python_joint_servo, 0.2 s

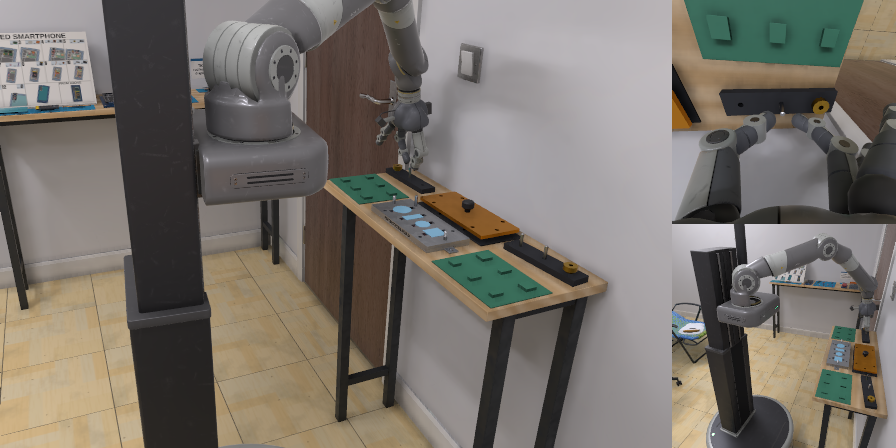R joints -38 65 13 65 -31 48 -53, 602 519 918, 16 12 -98, -10 99 10, 21, tips 0 -23 176, 30 125 157, 0 21 178, -30 123 158. Torso joints 886. Base. Camera -132 -935 1427, 31 86 -40, 95 -32 3
arm.servo_j([-0.655, 1.129, 0.218, 1.133, -0.549, 0.830, -0.919])
arm.gripper.move(0.021)
arm.move_thumb(0.000, -0.023, 0.176)
arm.move_index(0.030, 0.125, 0.157)
arm.move_middle(0.000, 0.021, 0.178)
arm.move_ring(-0.030, 0.123, 0.158)
torso.move(0.886)
base.move(0.000, 0.000, 0.000)

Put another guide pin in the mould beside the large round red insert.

arm.servo_j([-0.657, 1.151, 0.216, 1.127, -0.549, 0.810, -0.910])
arm.gripper.move(0.011)
arm.move_thumb(0.000, -0.021, 0.175)
arm.move_index(0.030, 0.125, 0.158)
arm.move_middle(0.000, 0.017, 0.177)
arm.move_ring(-0.030, 0.124, 0.157)
